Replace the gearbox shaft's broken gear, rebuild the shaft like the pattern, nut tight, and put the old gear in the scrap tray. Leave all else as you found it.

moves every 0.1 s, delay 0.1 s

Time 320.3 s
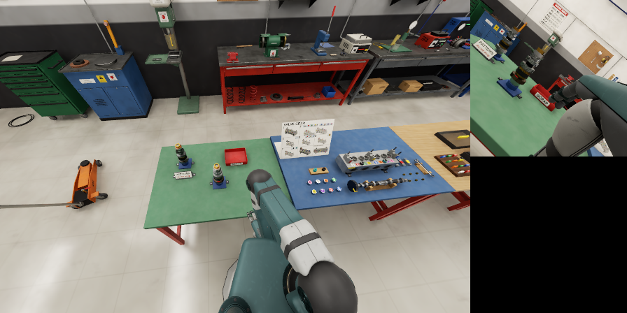C552 R523731311482588544476453585096t515488623i521606624m504606625e523635324

hold
B505500500
B518500500
B532500500
B539500500
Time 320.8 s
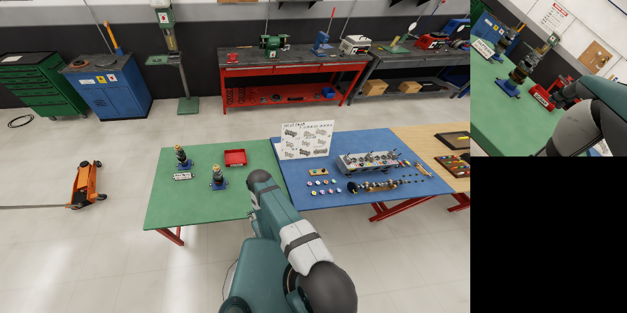C551 R523731312482588544476452585096t515488623i521606624m504606625e523635325

B535500500
B522500500
hold
hold
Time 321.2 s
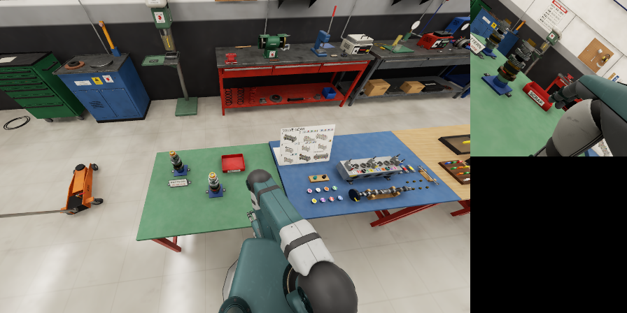C552 R523731311482588544476453585096t515488623i521606624m504606625e523635324

hold
hold
hold
hold
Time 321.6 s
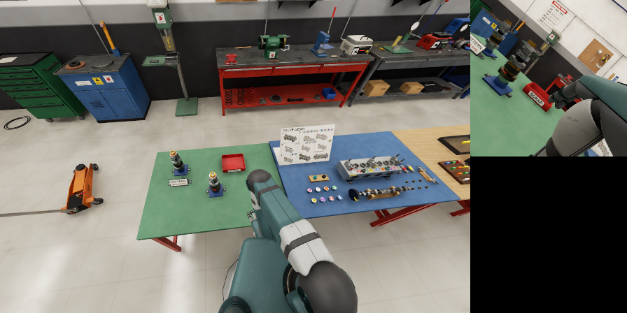C552 R523731311482588544476453585096t515488623i521606624m504606625e523635324

hold
Rm500499500
Ri498500500m500485500
Ri496500500m500453485
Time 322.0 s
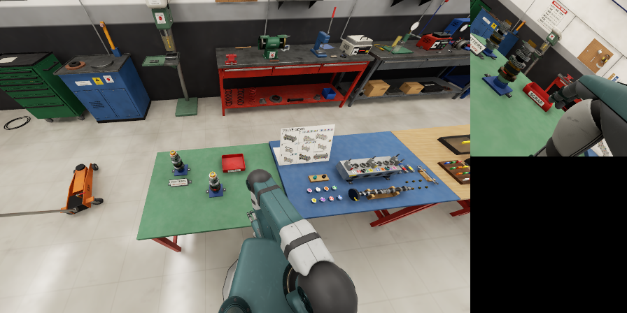C552 R523731311482588544476453585096t515488623i521606624m504603625e523635324

Ri495500500m501445465
Rm502457453
Ri498500500m502481463
hold
